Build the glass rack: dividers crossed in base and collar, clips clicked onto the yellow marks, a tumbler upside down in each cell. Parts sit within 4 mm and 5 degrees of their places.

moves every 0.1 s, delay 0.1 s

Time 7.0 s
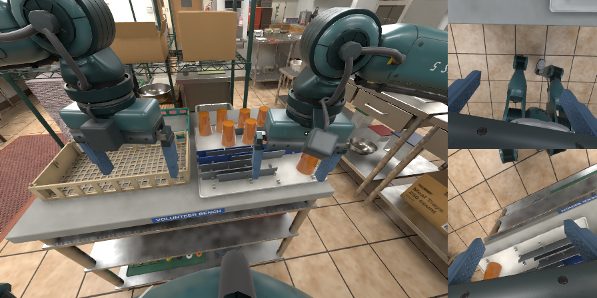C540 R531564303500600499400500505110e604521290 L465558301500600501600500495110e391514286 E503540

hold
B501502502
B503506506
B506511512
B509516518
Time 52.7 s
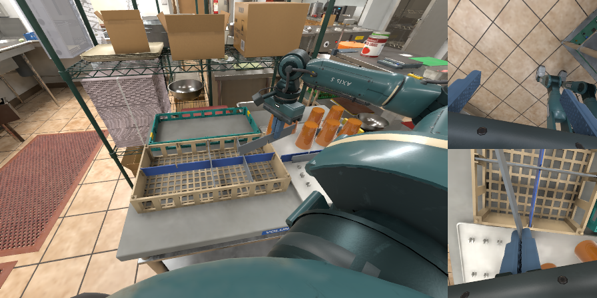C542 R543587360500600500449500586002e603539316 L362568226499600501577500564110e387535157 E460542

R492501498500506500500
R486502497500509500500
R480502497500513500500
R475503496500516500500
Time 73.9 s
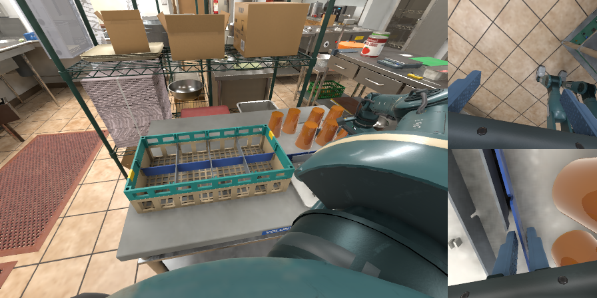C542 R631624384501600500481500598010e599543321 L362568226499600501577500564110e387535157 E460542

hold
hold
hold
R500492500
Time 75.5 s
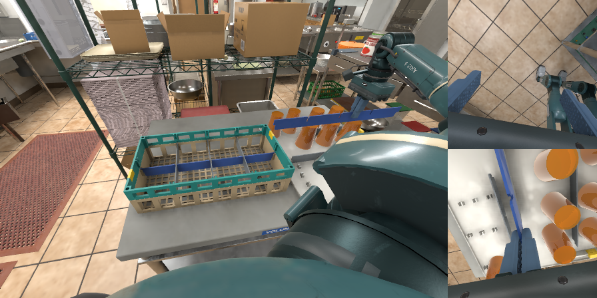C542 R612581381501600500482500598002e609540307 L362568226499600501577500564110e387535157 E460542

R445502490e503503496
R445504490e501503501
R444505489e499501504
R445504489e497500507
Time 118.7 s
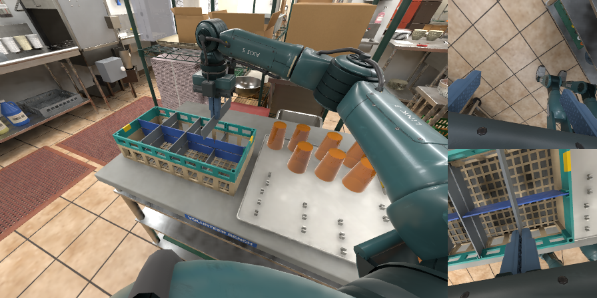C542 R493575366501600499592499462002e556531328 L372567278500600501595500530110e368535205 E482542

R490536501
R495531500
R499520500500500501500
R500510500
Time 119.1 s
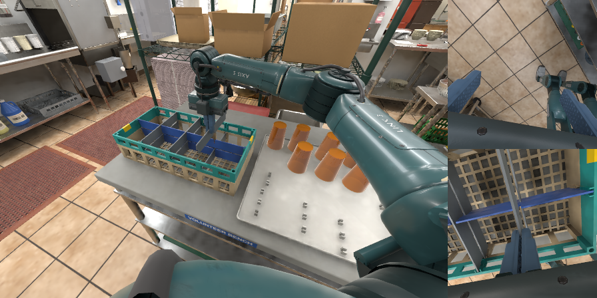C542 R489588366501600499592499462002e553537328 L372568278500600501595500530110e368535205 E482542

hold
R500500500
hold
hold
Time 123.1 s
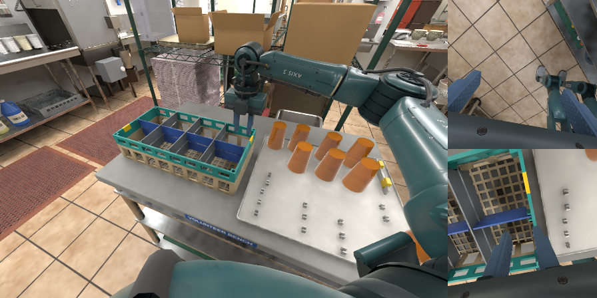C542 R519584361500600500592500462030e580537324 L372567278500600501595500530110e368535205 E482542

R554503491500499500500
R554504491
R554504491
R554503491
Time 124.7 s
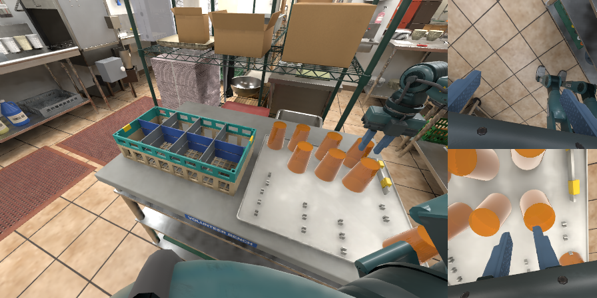C542 R614590345500600500593500463030e628539273 L372567278500600501595500530110e368535205 E482542

R553511490e503503487
R548519492e503501492
R541527493e501500496
R529533495e501500500
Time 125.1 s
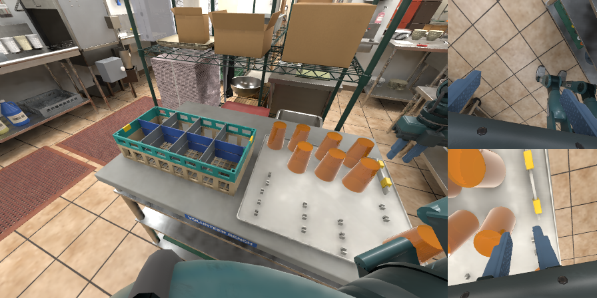C542 R636596341500600500593500463030e630540267 L372567278500600501595500530110e368535205 E482542

R517535497e500500503
R508530499e500500504
R503521500e500501504
R500510501e500501502
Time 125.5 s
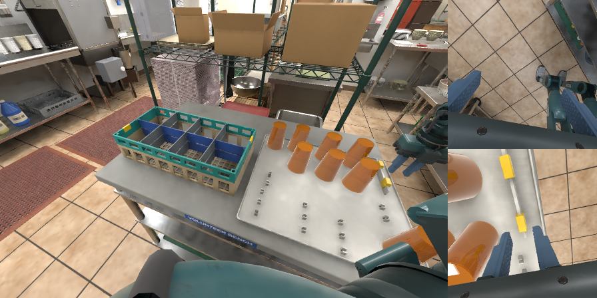C542 R643610340500600500593500463030e630540268 L372568278500600501595500530110e368535205 E482542

hold
hold
hold
hold
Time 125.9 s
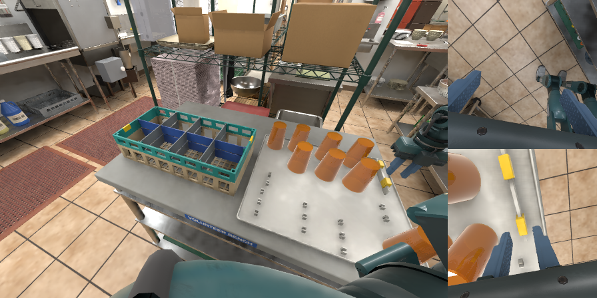C542 R643612340500600500593500463030e630540268 L372568278500600501595500530110e368535205 E482542

R499505499
R499510499
R499515500
R499518500
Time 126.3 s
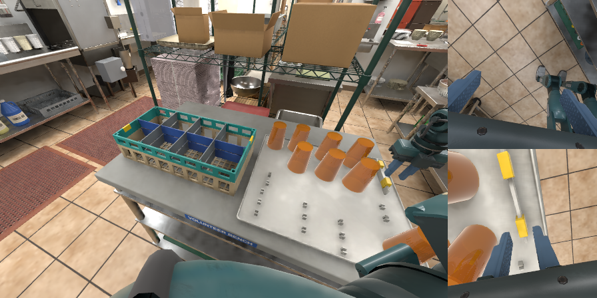C542 R642614340500600500593500463030e630540268 L372568278500600501595500530110e368535205 E482542

R499518500
R499517499
R500515500
R500511500
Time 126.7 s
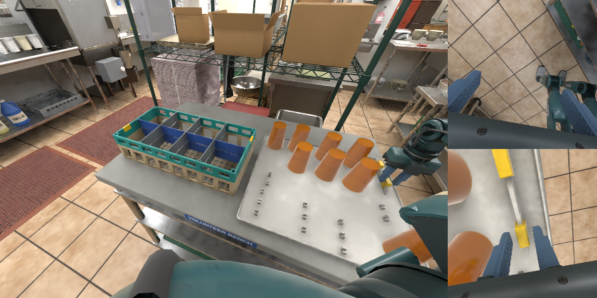C542 R642622340500600500593500463030e629541270 L372568278500600501595500530110e368535205 E482542

R500506500
hold
hold
R500500500499500500470
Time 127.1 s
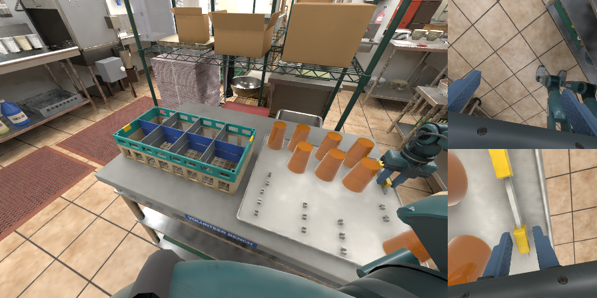C542 R642624340500600500593500463030e629541272 L372568278500600501595500530110e368535205 E482542

hold
hold
hold
hold
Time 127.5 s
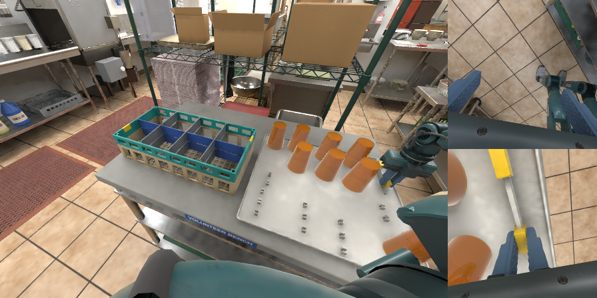C542 R642624340500600499593500463013e629541272 L372568278500600501595500530110e368535205 E482542

hold
hold
hold
R500492500
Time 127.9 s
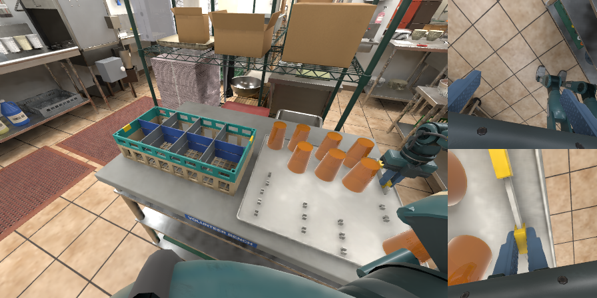C542 R642624340500600499593500463013e629541272 L372568278500600501595500530110e368535205 E482542

R500483500
R499472500
R496463501
R489456503
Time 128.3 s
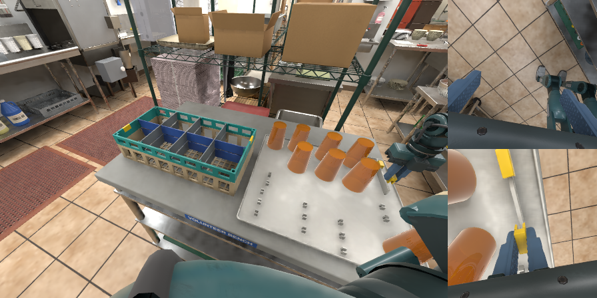C542 R642615340500600500593500463013e629540270 L372568278500600501595500530110e368535205 E482542

R482453505500500500500
R472457508
R462465511
R454475514
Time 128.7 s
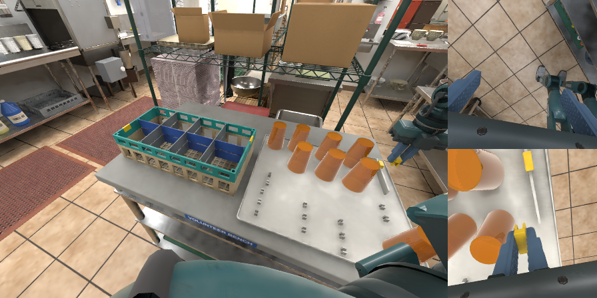C542 R632596343501600500593500463013e630539268 L372568278500600501595500530110e368535205 E482542

R451483515
R449488515
R449491515
R448492516
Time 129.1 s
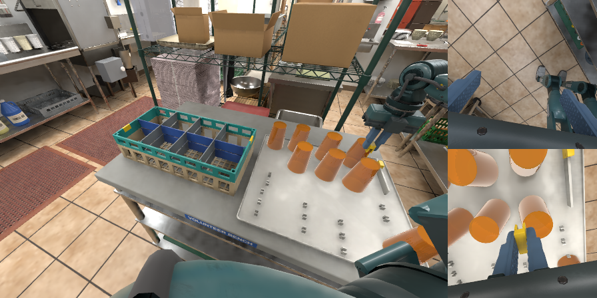C542 R610589349501600500593499463013e628540275 L372567278500600501595500530110e368535205 E482542

R448492516
R448491516e485497531 Le501500500
R448491515e481494531
R448491515500501500500
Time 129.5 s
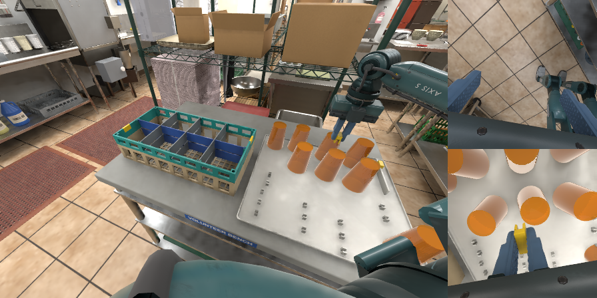C542 R588585356501600500593499463013e622540288 L372568278500600501595500530110e368536205 E482542

R447492515
R449492516
R449491515
R447491515500500501500
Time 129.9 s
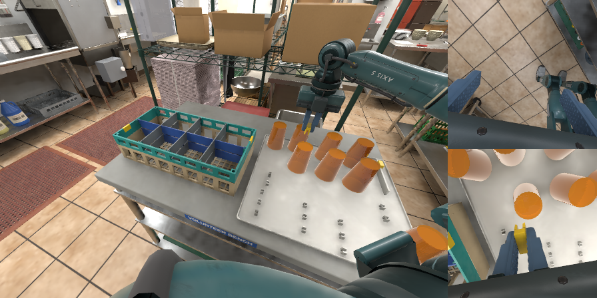C542 R565582363501600499593499462013e611538303 L372568278500600501595500530110e368536205 E482542

R448492516
R448495516
R449500515
R454509513
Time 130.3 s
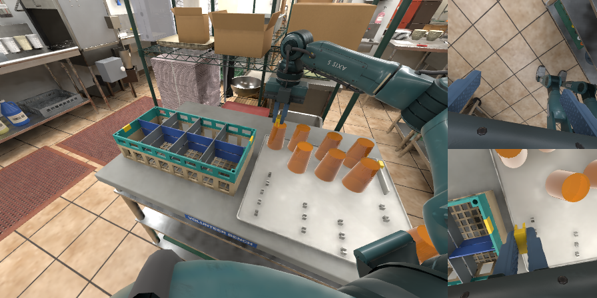C542 R542579369501600499593499462013e596537316 L372568278500600501595500530110e368536205 E482542

R463518511500500500500
R474527508e480507509
R485532505e488510504
R492528502e495509502
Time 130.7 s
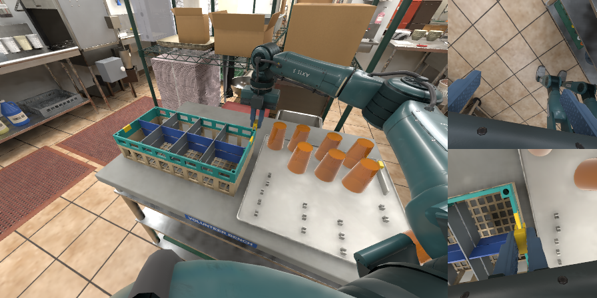C542 R528589373501600499593499462013e582539323 L372568278500600501595500530110e368536205 E482542

R498520501
R500509500
hold
R500501500
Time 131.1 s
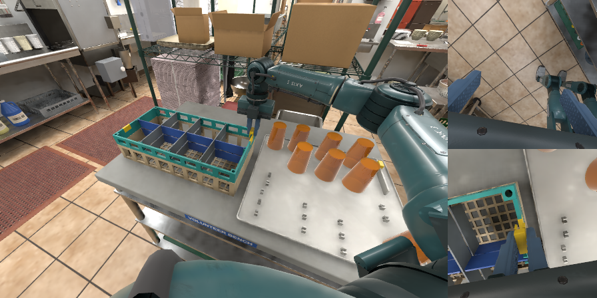C542 R526595374501600499593499462013e581542323 L372568278500600501595500530110e368536205 E482542

hold
hold
R500504500499501500500
R500508500
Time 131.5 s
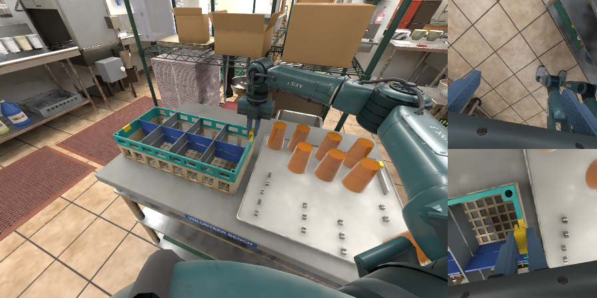C542 R526596374501600499593499462013e581542323 L372568278500600501595500530110e368536205 E482542

R500510500
R500510500
R500510500
R499511500
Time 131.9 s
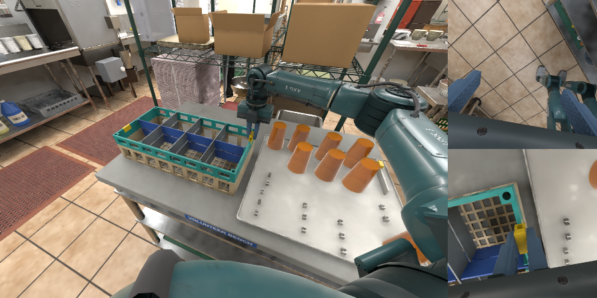C542 R527600374501600498592499461013e581544323 L372568278500600501595500530110e368536205 E482542

R499511500
R500511500
R501515500
R501518500
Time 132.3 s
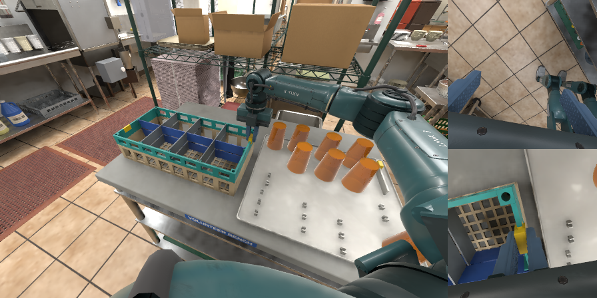C542 R526602374500600499592499461013e581545324 L372568279500600501595500530110e368536206 E482542

R501519500
hold
R500513500
R500507500
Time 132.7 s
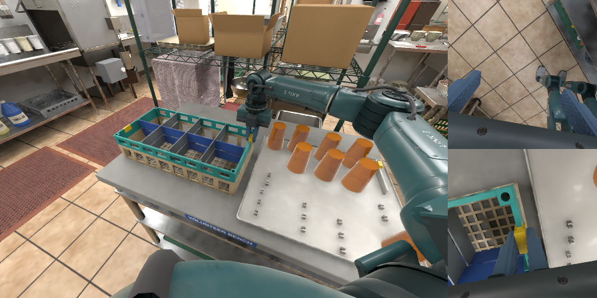C542 R526603375500600499592499461013e581545324 L372568279500600501595500530110e368536206 E482542

R500502500
R500497500
R500496501
hold
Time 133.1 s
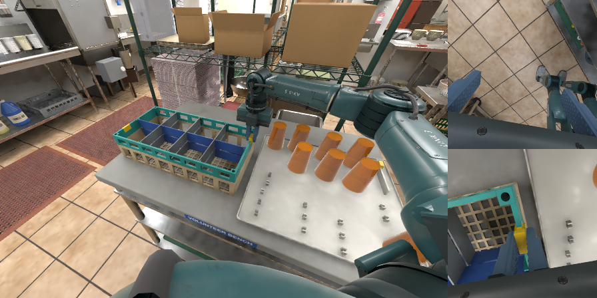C542 R526602374501600499592499461013e581545323 L372568278500600501595500530110e368536205 E482542

R500497500
hold
hold
R500501500
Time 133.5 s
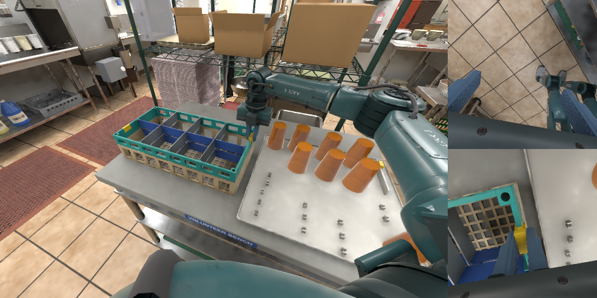C542 R526602374501600499592499462013e581544323 L372568278500600501595500530110e368536205 E482542

R500503500499501501513
hold
hold
R500501499
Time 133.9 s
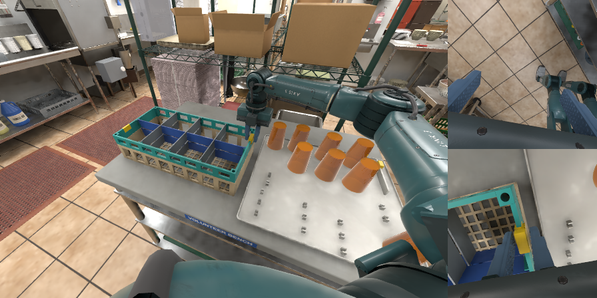C542 R526602374500600498592499461026e581545323 L372568278500600501595500530110e368536205 E482542

R500500499
R500494500
R500485500
R501473500
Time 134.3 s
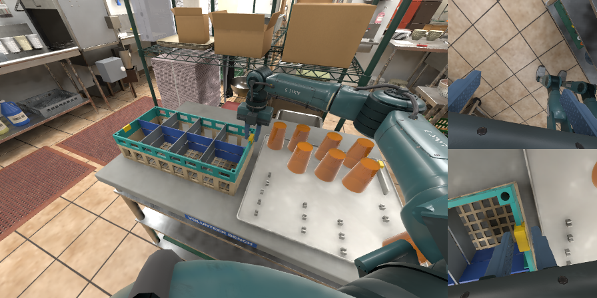C542 R526600374500600498592499461026e581545323 L372568278500600501595500530110e368536205 E482542

R504465499
R510458498
R519458497500500500504
R529466496
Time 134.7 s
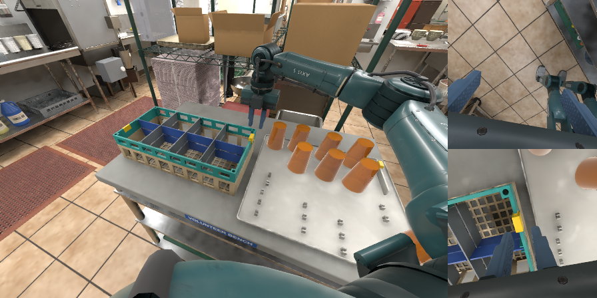C542 R530584373500600498592499461026e582539323 L372568278500600501595500530110e368536205 E482542

R537475496
R545487495
R551497494
R553503493
